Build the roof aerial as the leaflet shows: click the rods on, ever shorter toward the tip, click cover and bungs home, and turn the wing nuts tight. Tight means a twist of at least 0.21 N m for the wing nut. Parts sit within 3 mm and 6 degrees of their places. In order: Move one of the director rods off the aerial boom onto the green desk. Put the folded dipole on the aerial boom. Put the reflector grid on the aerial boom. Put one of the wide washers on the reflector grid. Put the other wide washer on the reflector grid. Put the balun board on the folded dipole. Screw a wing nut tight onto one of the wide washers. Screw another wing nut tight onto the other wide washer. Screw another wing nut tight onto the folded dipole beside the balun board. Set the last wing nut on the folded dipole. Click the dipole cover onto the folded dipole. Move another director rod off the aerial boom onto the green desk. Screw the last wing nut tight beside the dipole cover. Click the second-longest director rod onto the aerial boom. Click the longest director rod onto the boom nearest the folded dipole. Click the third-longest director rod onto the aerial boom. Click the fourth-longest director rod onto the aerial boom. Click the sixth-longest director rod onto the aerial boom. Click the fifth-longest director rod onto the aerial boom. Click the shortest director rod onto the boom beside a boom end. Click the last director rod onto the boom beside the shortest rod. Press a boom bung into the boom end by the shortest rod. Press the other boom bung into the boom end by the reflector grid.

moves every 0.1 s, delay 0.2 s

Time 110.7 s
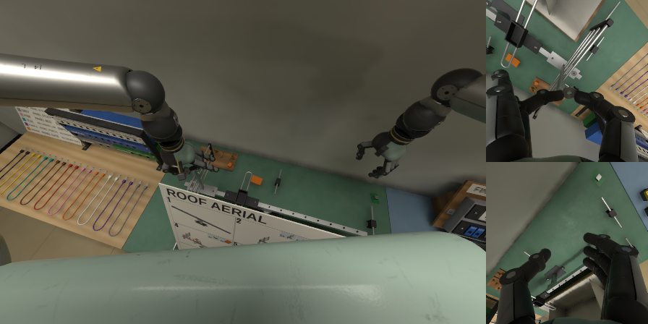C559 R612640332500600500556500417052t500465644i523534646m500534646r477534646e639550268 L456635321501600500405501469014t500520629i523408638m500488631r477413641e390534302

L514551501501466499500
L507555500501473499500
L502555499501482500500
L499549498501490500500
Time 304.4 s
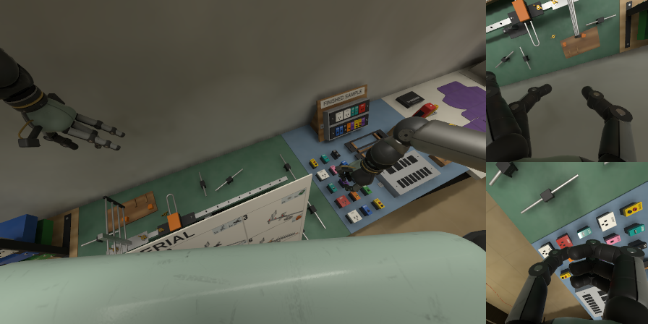C559 R603666323500600500499500600000t500500645i523511608m500511608r477511608e639561268 L387604326500600500400500495048t500533645i523397629m500468646r477398629e361523258

L505523497500504500500t500494499i500503503m500509499r500503503
L507530497501508500500t500498500i500501500m500502500r500499500
L507537497502514500500t500501500m500499500
L508541496502520500500i500499499r500499499
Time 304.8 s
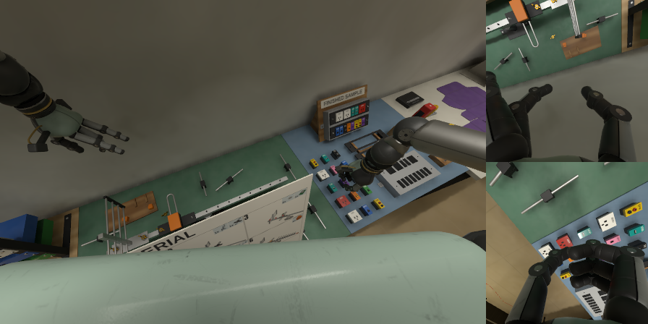C559 R603666323500600500499500600000t500500645i523511608m500511608r477511608e639561269 L388610326500600500400500498044t500532645i523398629m500470646r477398629e361525259

L509545495503528499500t500502500i500496496e496524504
L509546496504534499500i500496496e495531503
L508547496504536498500i500496496r500498498e495532501
L508547496503536498500i500498498e497532503
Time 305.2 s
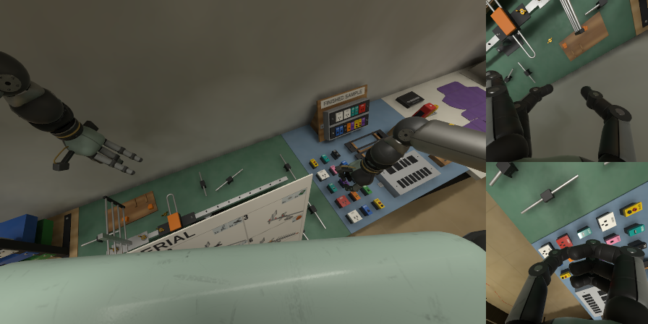C559 R603666323500600500499500600000t500500645i523511608m500511608r477511608e639561268 L392628325501600502404500528044t500532645i523400632m500470646r477399630e360532261

L509547496503537498500e499527505
L509547497503537497500e501524507
L509547497503537496500e503521511
L509547497502537496500e507519516
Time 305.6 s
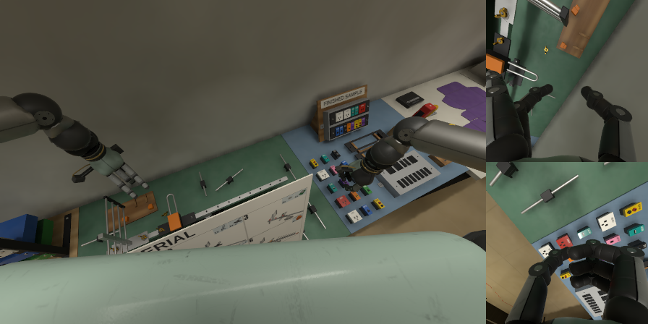C559 R603666323500600500499500600000t500500645i523511608m500511608r477511608e639561269 L396649324505600505432500573045t500532645i523401632m500470646r477399631e359546263

L509546497502537497500e509521519
L509547496501537497500i500497498e512524522
L509547496501537496500
L509546496500536496500i500496496
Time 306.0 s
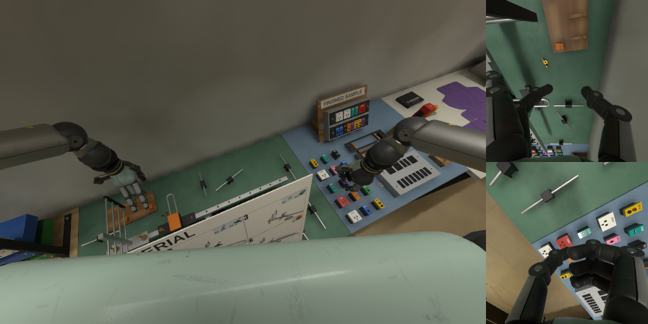C559 R603666323500600500499500600000t500500645i523511608m500511608r477511608e639561269 L400670323513599502481501598045t500532645i523401632m500470646r477399631e361554269

L508544495500535497500i500498498
L508540496500533497500e521526523
L508535493500528498500
L508528491499522499500
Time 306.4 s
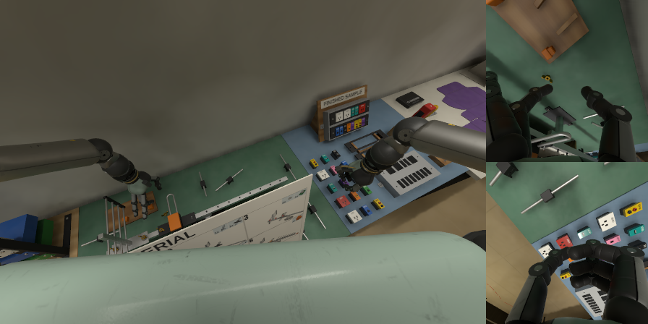C559 R603666323500600500499500600000t500500645i523511608m500511608r477511608e639561268 L404691321517598493535501594045t500532645i523398630m500470646r477399631e369564280

L506519488499517499500e511515507
L504509485500513499500e502510498
L501494482500510499500e494498494
L500483481500509499500e489489491
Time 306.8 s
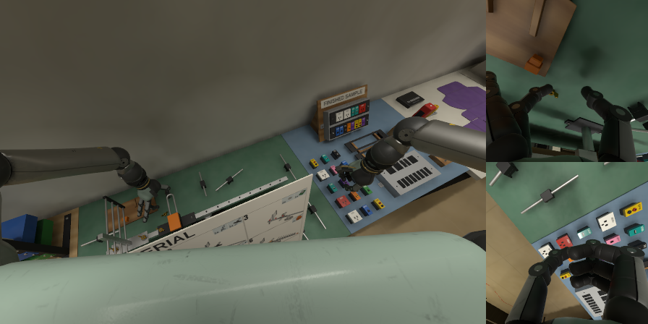C559 R603666323500600500499500600000t500500645i523511608m500511608r477511608e639561268 L408703318516598486565500576045t500532645i523398629m500470646r477399631e376573286

L500482481500507500500
L500487484500504500500
L501498489499502500500
L501507495
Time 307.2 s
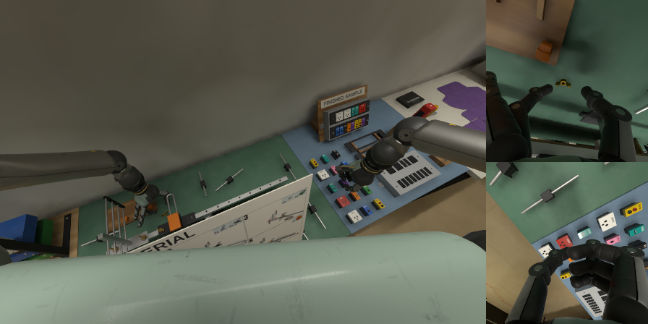C559 R603666323500600500499500600000t500500645i523511608m500511608r477511608e639561268 L408699310515598484575500566045t500532645i523398629m500470646r477399631e371570282

L502507498
hold
hold
hold
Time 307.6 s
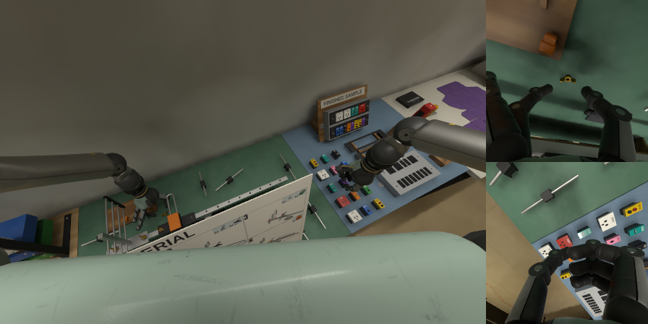C559 R603666323500600500499500600000t500500645i523511608m500511608r477511608e639561268 L409700308514597483576500565045t500532645i523398629m500470646r477399631e371570281

L500503498
L501508498t500498500m500501500r500498498
L502512498500501499500t500497500m500504500r500499499
L502514498t500494499i500504504m500509498r500501501
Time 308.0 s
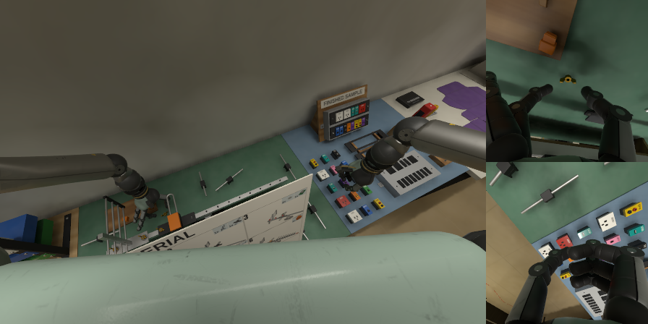C559 R603666323500600500499500600000t500500645i523511608m500511608r477511608e639561269 L409701307514597483576500565045t500532645i523398629m500470646r477399631e371571281

L501513496t500498500i500499500m500502500r500498498
L501510497t500495500m500503500
L501506498m500502501
Lt500496501
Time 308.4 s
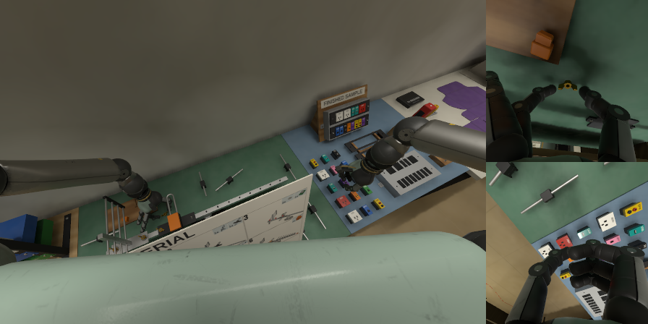C559 R603666323500600500499500600000t500500645i523511608m500511608r477511608e639561268 L409706306515597482576500564036t500529645i523398630m500475646r477400631e373575282

Lt500496500m500504500
Lt500495500m500504500
Lt500499500m500501500
Lt500496499i500500499m500506499r500498498
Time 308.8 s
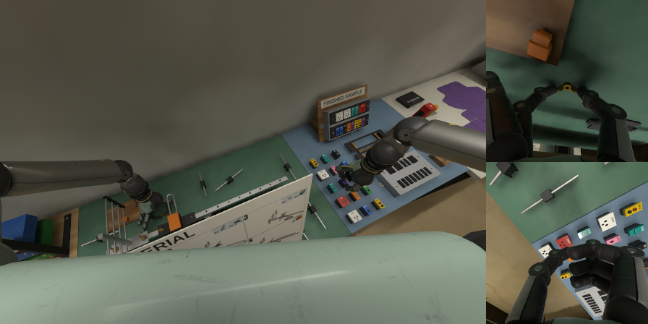C559 R603666323500600500499500600000t500500645i523511608m500511608r477511608e639561268 L410708306515597483577500564030t500525645i523398630m500477646r477400631e374576283

Lt500492497i500503502m500512496r500501501
Lt500489496i500506505m500517494r500505504
L499500499i500506505r500507505
Lt500489497i500505504r500507505
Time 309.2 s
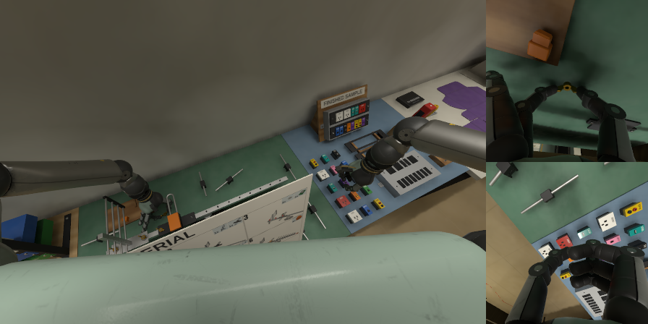C559 R603666323500600500499500600000t500500645i523511608m500511608r477511608e639561268 L410708306515597483576500564027t500523645i523403634m500478646r477401632e374576283

Li500504503m500516495r500507505
Lr500507504
Li500503502r500507504
Lr500506503
